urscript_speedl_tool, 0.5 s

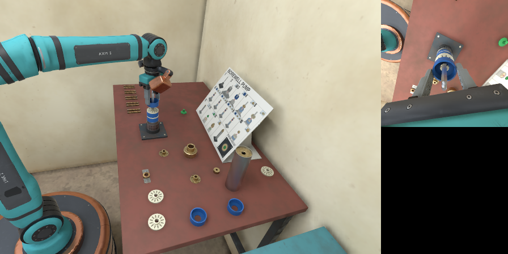R -118 449 805, 0 100 0, 57 0 82, 51. Camera 624, 6 58 81, 99 -11 0

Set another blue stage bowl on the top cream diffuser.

speedl(in_tool([-0.001, 0.000, 0.027, 0.00, 0.00, 0.00]), a=5)
rq_move(147)
